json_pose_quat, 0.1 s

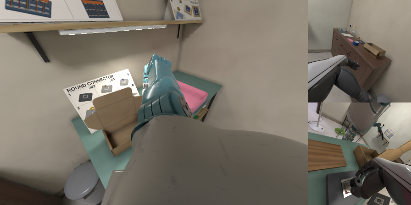R 183 -679 81, 0 0 -100, 18 98 0, 32, tips 15 24 124, 24 70 125, 6 70 125. L 415 194 146, 37 -77 -52, -86 -50 11, 96, tips 15 12 123, 21 -106 124, 4 -106 125. Base. Head -86 39. Camera 86 -85 564, 6 -77 -63, -100 -8 0
{"right": {"position": [0.183, -0.679, 0.081], "rotation": [0.001, 0.090, 0.996, 0.002], "gripper": 0.032, "thumb": [0.015, 0.024, 0.124], "index": [0.024, 0.070, 0.125], "middle": [0.006, 0.070, 0.125]}, "left": {"position": [0.415, 0.194, 0.146], "rotation": [0.285, 0.769, -0.413, 0.397], "gripper": 0.096, "thumb": [0.015, 0.012, 0.123], "index": [0.021, -0.106, 0.124], "middle": [0.004, -0.106, 0.125]}, "base": [0.000, 0.000, 0.000], "head": [-1.493, 0.687]}

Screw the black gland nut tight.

{"right": {"position": [0.184, -0.679, 0.081], "rotation": [0.001, 0.033, 0.999, -0.003], "thumb": [0.015, 0.023, 0.124], "middle": [0.006, 0.071, 0.125]}, "left": {"position": [0.415, 0.194, 0.145]}}
